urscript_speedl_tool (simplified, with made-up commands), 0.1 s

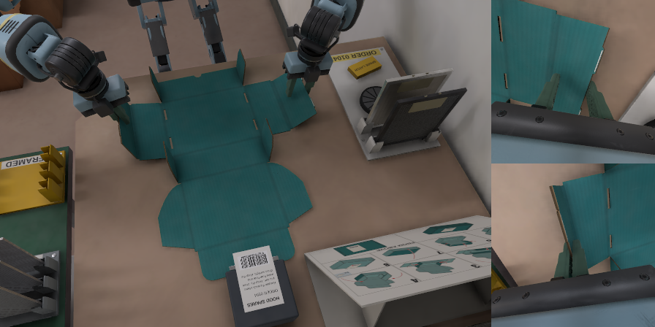R -303 727 541, 20 98 5, 94 -21 26, 2. L 142 758 662, -12 99 -3, 96 12 26, 42. Base. Camera 799, 0 87 50, 100 0 0

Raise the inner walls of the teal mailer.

right: speedl(in_tool([0.000, 0.000, 0.000, 0.00, 0.00, 0.00]), a=5)
right: rq_move(255)
left: speedl(in_tool([-0.001, -0.068, -0.059, 0.19, 0.01, -0.01]), a=5)
left: rq_move(158)
set_base([0.000, 0.000, 0.00])
